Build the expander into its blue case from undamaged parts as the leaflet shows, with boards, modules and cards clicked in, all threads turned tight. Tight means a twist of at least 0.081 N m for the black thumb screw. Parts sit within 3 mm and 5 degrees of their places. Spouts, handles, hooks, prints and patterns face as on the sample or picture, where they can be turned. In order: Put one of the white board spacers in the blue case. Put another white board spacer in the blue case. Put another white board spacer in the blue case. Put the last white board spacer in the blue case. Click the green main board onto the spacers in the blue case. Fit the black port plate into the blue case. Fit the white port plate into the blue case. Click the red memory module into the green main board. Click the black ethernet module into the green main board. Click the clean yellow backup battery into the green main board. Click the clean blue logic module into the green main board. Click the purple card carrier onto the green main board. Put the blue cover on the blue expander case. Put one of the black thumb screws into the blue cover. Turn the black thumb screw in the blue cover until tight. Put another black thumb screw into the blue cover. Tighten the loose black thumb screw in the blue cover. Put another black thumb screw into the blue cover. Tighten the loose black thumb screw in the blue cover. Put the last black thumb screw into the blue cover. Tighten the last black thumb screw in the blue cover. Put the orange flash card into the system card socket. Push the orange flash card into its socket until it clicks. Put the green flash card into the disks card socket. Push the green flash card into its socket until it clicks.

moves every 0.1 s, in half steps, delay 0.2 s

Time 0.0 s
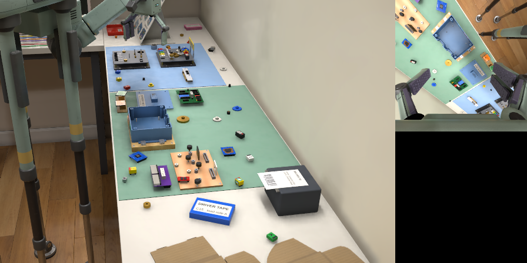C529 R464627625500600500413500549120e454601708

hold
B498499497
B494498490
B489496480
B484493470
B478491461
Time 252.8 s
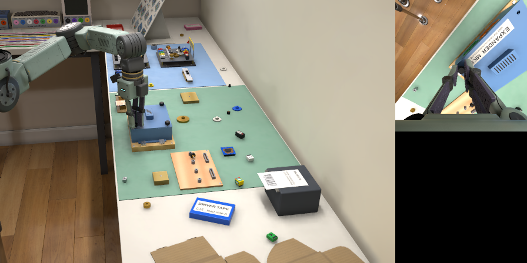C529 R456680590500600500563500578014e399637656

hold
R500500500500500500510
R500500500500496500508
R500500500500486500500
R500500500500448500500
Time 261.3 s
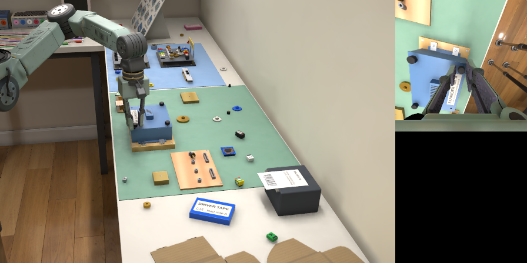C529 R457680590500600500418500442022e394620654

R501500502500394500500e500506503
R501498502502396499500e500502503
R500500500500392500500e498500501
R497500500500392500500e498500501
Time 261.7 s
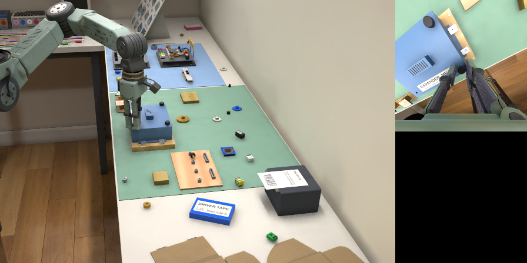C529 R457680590500600500484500401022e394621654

R498500501500404500487e498502501
R500500500500442500500e501504502
R500500500500492500500
R500500500500548500500
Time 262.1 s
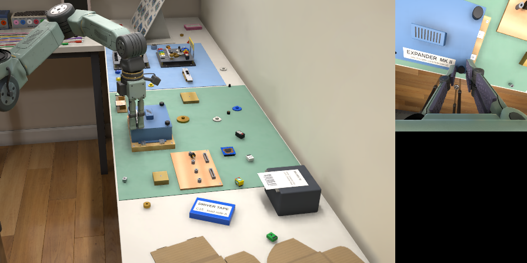C529 R457680590500600500554500416019e393621655

R500500500500588500500
R500500500500604500500
R500500500500610500492
R500500500500610500500
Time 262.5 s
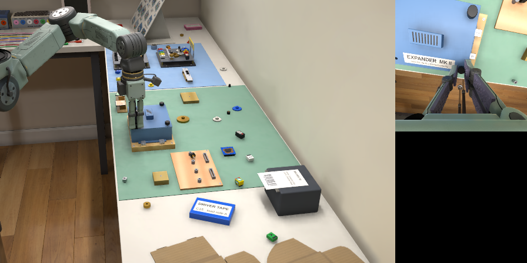C529 R457680590500600500505500400014e395626656

R500500500500608500500e512540503
R500500500500612500500e510532503
R500500500500612500500e502500499
R500500500500610500500
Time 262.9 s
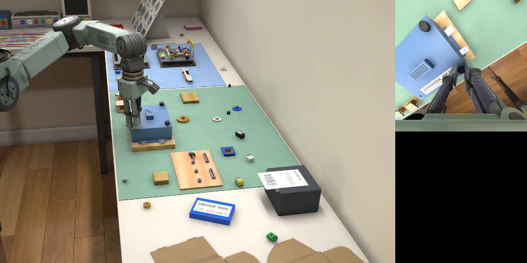C529 R457680590500600500438500422014e398634656

R500500500500610500500e499494498
R500500500500608500500e499492498
R500500500500608500500
R500500500500610500500e500492497
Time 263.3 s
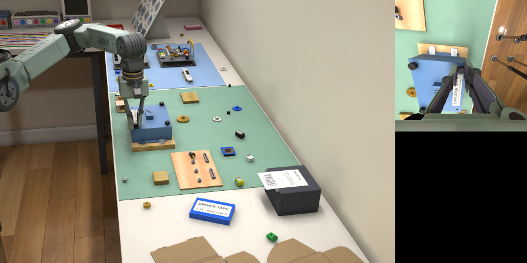C529 R457680589500600499400500493014e397633656

R500500500500612500500
R500500500502610499500e504510499
R500500500502610499500e499492498
R500500500500610500500e499490498
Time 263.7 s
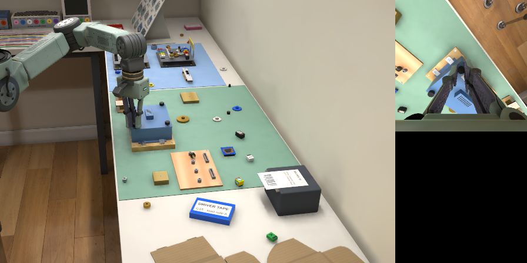C529 R456680589500600500434500575014e398634656

R500500500500612500500e503500498
R500500500500612500500e499492498
R500500500502602499500
R500500500502564499500
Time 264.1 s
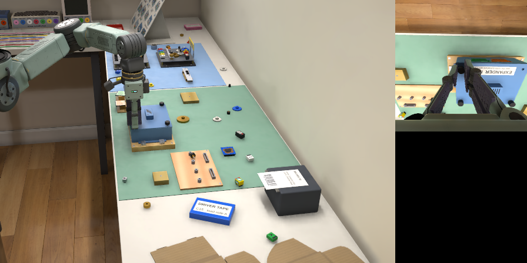C529 R456680590500600500511500599014e397633656

hold
hold
hold
R500500500500502500510
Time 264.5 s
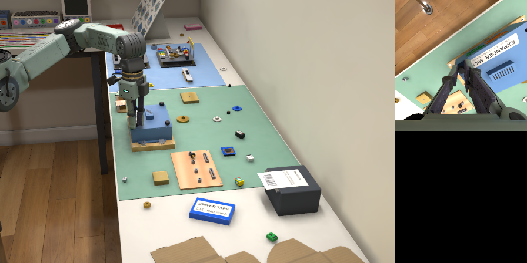C529 R456680590500600500538500592013e398634656

R500500500500502500508
hold
hold
hold
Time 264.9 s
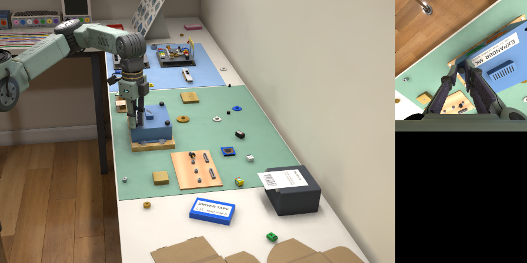C529 R456680590500600500539500592022e398634656

hold
R503482498
R508466497500494500506
R512470496500464500500
R518484494498432501500
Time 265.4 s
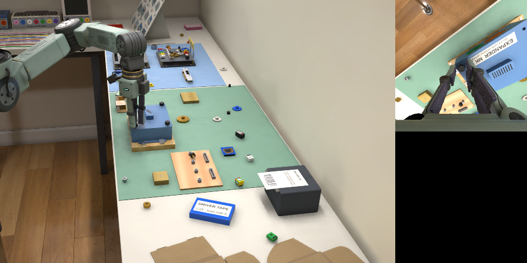C529 R457676589500600500535500594024e398632656

R521492492498414501500
R523496490500410500500e506462485
R524500489500408500500e505460484
R526500491497406500500
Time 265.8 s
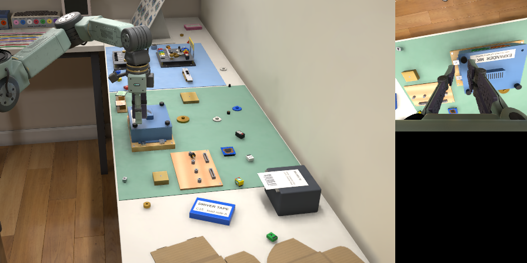C529 R461674588499600500480500598028e400625653

R526502491497408500500
R528502491500408500500e518492487
R527502490500408500500e522506489
R526506491498408501500
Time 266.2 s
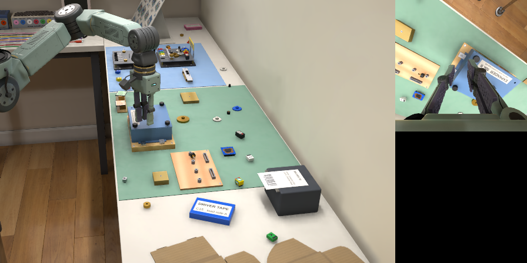C529 R467674585500600499421501562028e403620649

R526506491498408501500e517504490
R524504489498408501500e520510490
R524506489498408501500
R526508491498408501500e514490485
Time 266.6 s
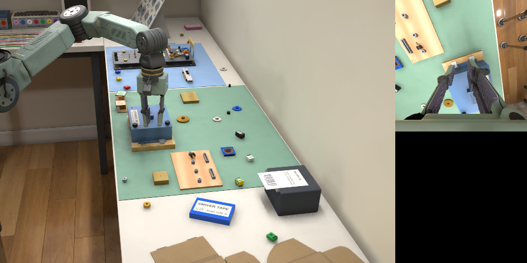C529 R473675583500600497400500496028e407621646

R529508488498406501500e522512489
R530510490498408501500e522512489
R527510490498408501500
R526508491500406503500e516500485
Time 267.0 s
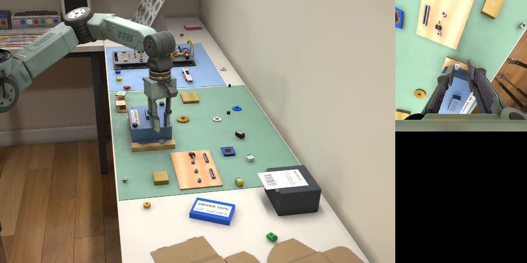C529 R480678581500600496431498427028e411622643

R524510489498406504500e520514487
R526512491498408504500e518506487
R526510491498410504500
R524510489498408504500
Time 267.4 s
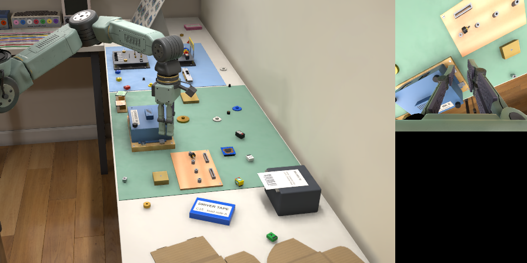C529 R485680579500600496486496401028e416622640

R524512489500408503500e512496483
R526512491500406503500e518514487
R526512491498408504500e518512487
R526512491498408504500e515498484
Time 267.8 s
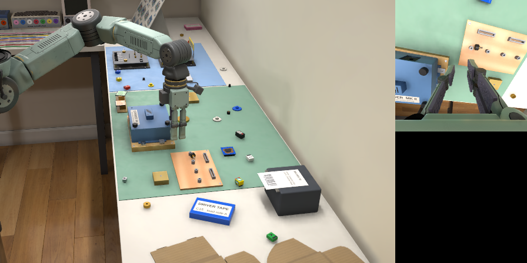C529 R490682576500600495554495416028e419622636

R524512489498408504500
R527512490498408504500
R527510490498408504500
R526510491498410504500
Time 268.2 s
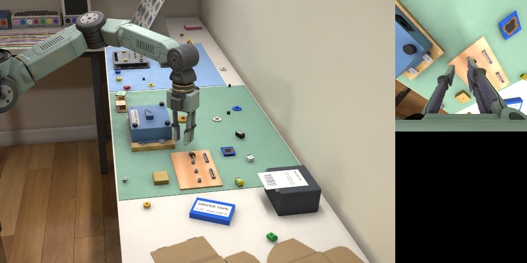C529 R496685574501600494595497469028e422621632

R520510493500426503500
R514508495498446501500
R508504497500470500500
R503500500
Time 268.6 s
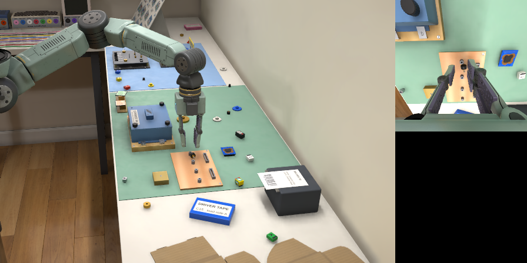C529 R500687573502600493597500525028e425619627

hold
R500500500
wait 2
R500516500498500501500
R500532500
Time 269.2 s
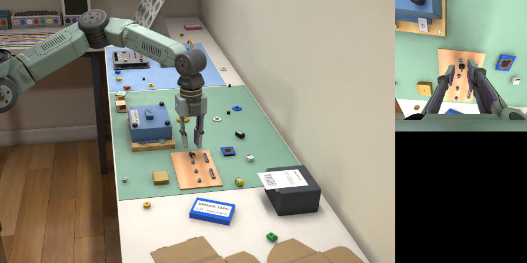C529 R501687572502600494596500529028e425619627

R500532500
R500524500
R500518500
R500518500
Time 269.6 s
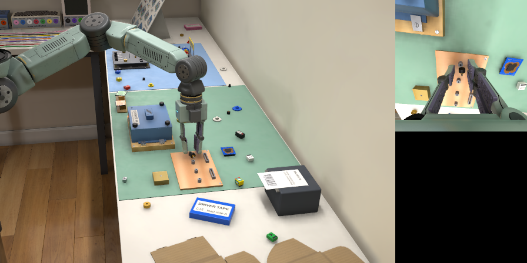C529 R501694573502600493596500529028e426622628

R500512500
hold
hold
R500500500500500500482
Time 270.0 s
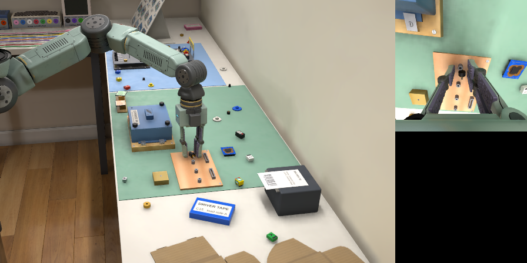C529 R501695573502600493596500529028e426623628

hold
hold
hold
hold
hold
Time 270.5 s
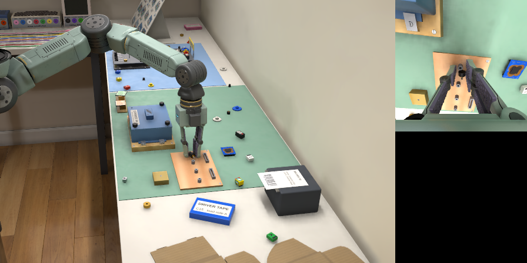C529 R501695573502600493596500529015e426623628

hold
R500500500500500500494
R500500500500500500504
hold
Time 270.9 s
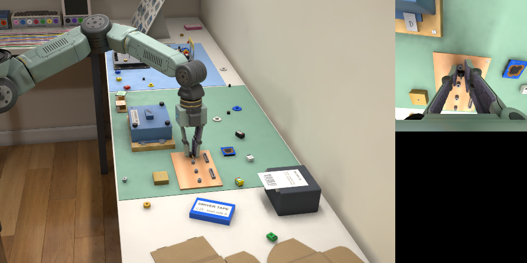C529 R501695573502600493596500529015e426623628

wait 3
R500484500
R500462500
R500438500
R500418500e493482498
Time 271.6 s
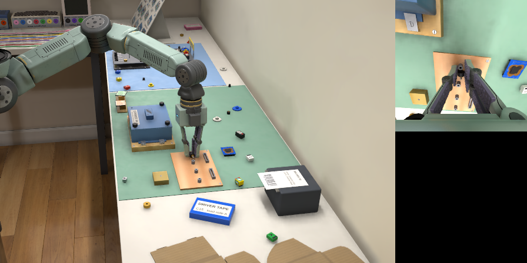C529 R501693572502600493596500529015e426621627

R500400500e495486496
R500394500e500490493
R500410500e503494490
R500438500e503492490
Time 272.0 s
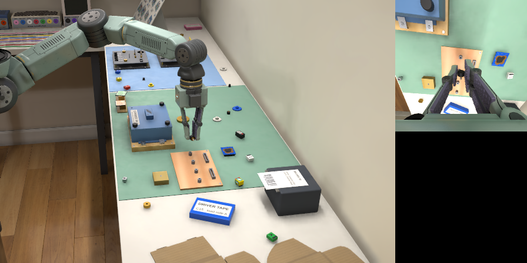C529 R501674573502600493596500529015e424617627

R500468500
hold
hold
hold
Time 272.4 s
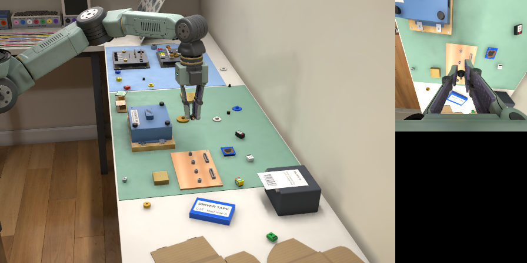C529 R501662573502600493596500529015e425616625

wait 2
B494503500
B484509500
B472515500
B462520500
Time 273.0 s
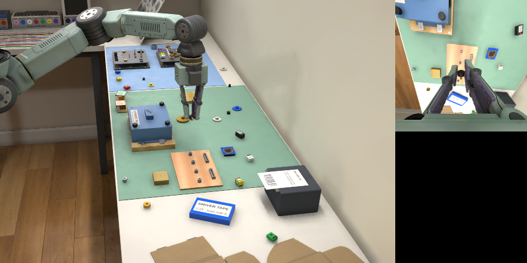C529 R498663573501600493596501529015e422616626

B454525499
B449528499
B445529499
B445529500
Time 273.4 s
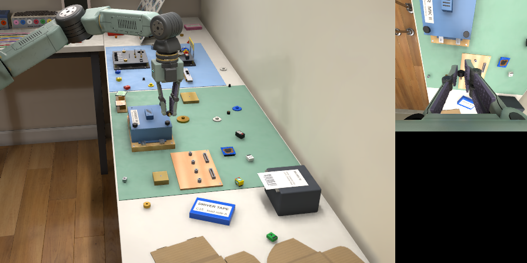C529 R477663580501600493596501529015e401616632

B447528499
B452526499
B458523499
B468517500
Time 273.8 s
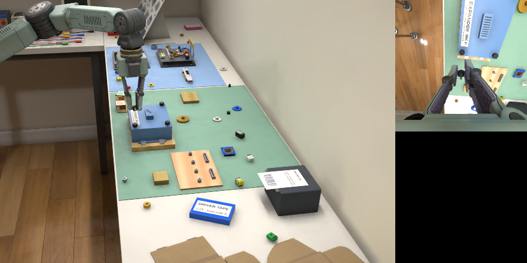C529 R451662587502600493596500528015e376616640

B479511500
B490505500
R502502499
hold
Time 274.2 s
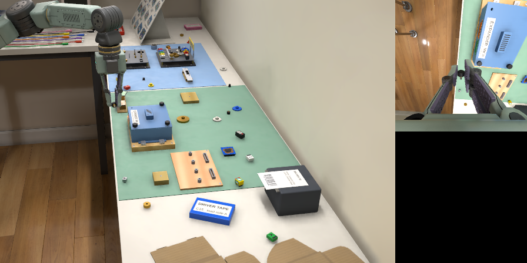C529 R440662590502600493596500528015e364616643

hold
hold
hold
hold
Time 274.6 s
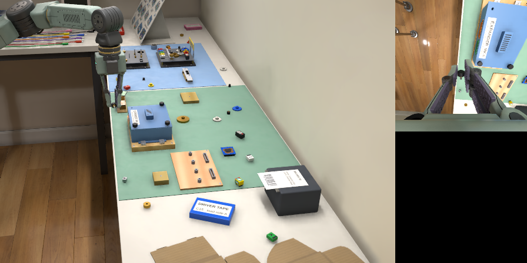C529 R441662590502600493596500528015e365616643

R505502514500520500500
R511504527502544499500
R519508541502566499500
R523510553503582498500
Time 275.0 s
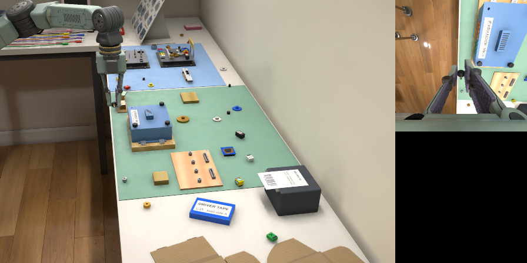C529 R442663593501600493599500513015e365617644

R524510557503590498500
R524510557503592498500
R525510556502594496500
R525510556502592496500
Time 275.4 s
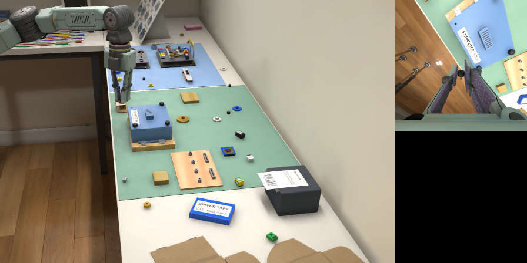C529 R447665606498600495582499443015e367622644

R525510559505594496500
R524508555505592496500
R524508555502592496500
R524510555502590496500
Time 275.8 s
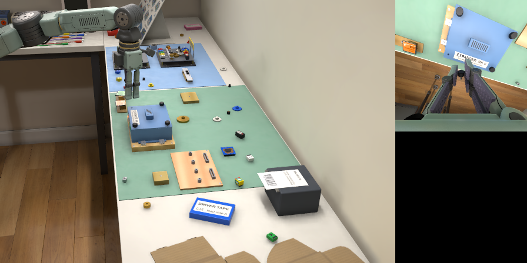C529 R452667617498600498535499406015e369625644

R520508545503574498500
R515506533503554498500
R508502517502530499500
hold
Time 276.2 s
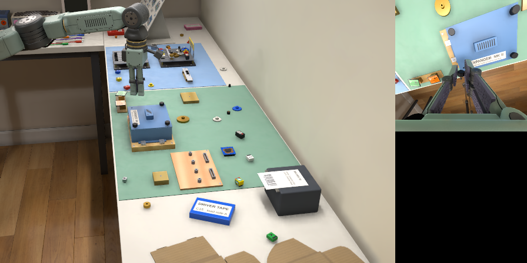C529 R457669627500600500480500402015e370627643

R500500500
hold
hold
R497500500498500487500
R494502499494500472500
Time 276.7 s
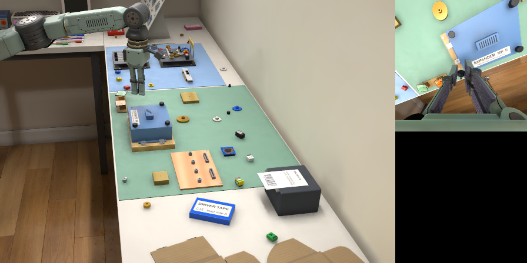C529 R457669628500600500476500403015e370627643

R492502499489500458500
R489502496484500447500
R486502495484500442500
R486500495484502442500e404560585
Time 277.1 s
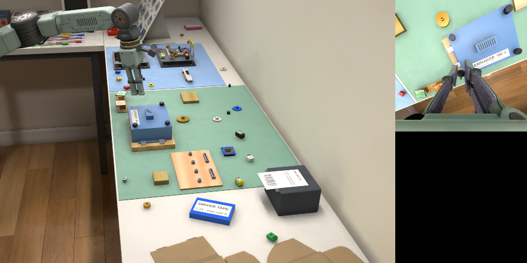C529 R456669628524597495476501403015e355630662

R488500494482502441500
R486498495482502441500
R486498495484500442500
R486500495484500442500
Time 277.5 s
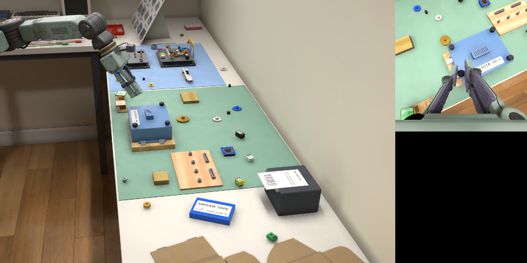C529 R452669627567573484476501403015e334645678

R488502494485502441500
R489502496485502441500
R490504497485500441500
R490506497485500444500
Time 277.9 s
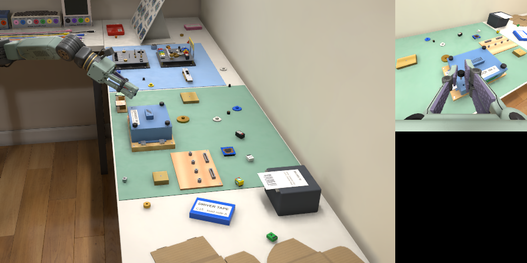C529 R450669626589541477475500403015e317670682

R490522497491500464500
R490538497496500485500
R494540499
R498532501
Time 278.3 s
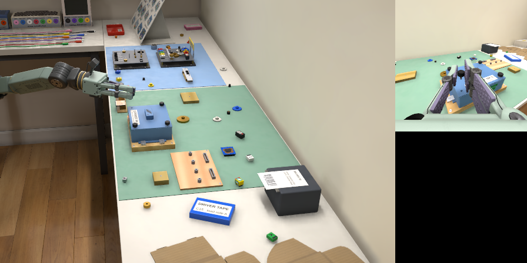C529 R447672625597507475475500403015e308697673

R501518502
hold
hold
hold
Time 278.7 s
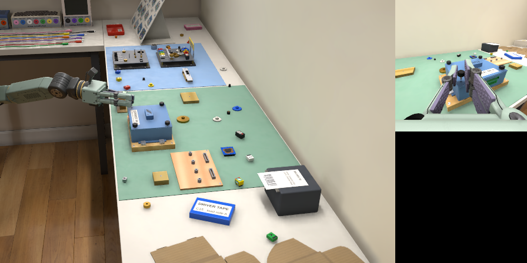C529 R447677625597507475475500403015e307699672

hold
R500504500
R500506500500498500500
hold
R500502500
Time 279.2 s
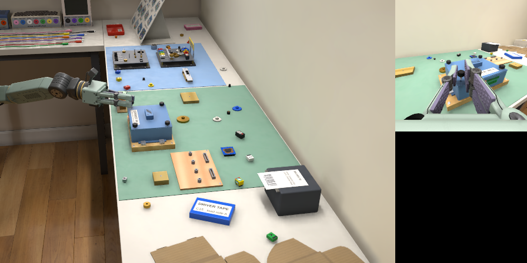C529 R447678625597507476476500403015e307700671

R500506500
R500510500
R500508500
hold
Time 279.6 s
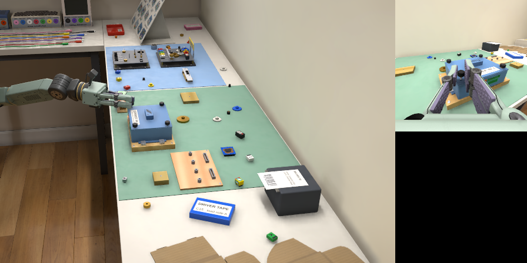C529 R447679625597507476476500403015e307701670

hold
R500502500500500500510
R500502500500500500504
R500502500
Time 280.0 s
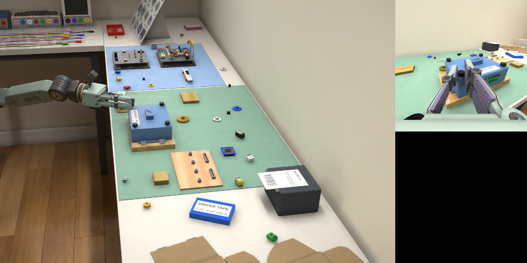C529 R447680625597507476476500403015e307702670

hold
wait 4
R500488500
R502470499e509476516
R502450499
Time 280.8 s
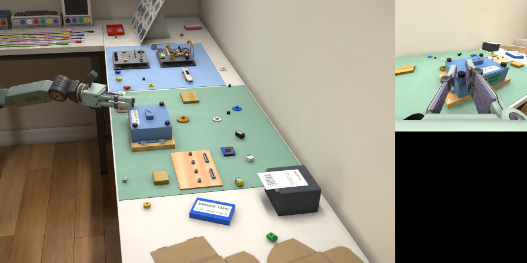C529 R447680625597507476476500403019e307702670

R502444499501500504506
R504462499507500522500
R509486498513500543500e541360554
R507498500514500555500
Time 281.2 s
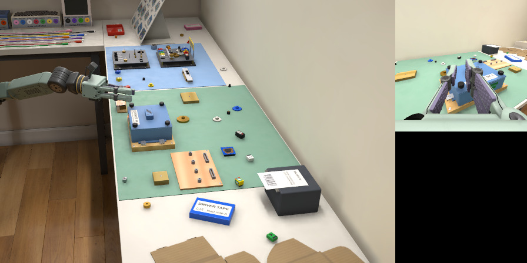C529 R448669625596514476476500403022e312690676

R503502500514500558500
R502504499516500561500
R502504499516500561500
R503504498514500562500
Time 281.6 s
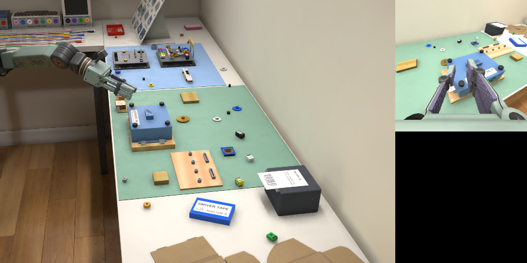C529 R449669625584550479476500403025e323656682

R503504498513500560500
R503502498516500561500
R502504499516500561500
R502504499516498561500
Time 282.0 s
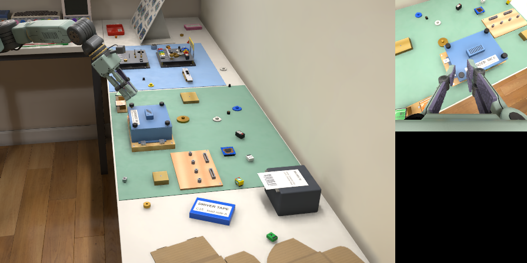C529 R449670625553584487475500403025e341635673

R503504500515498556500
R503502500514500548500
R500502500509500536500
R500502500505498519500
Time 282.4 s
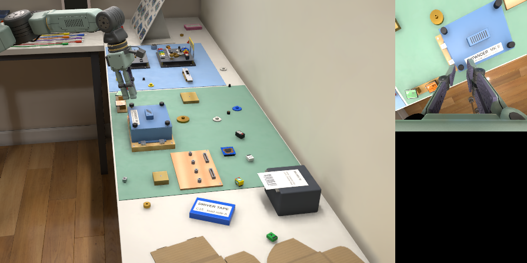C529 R450670624513599497475500403025e361627655

R501502502
R501502502503500500500
hold
hold
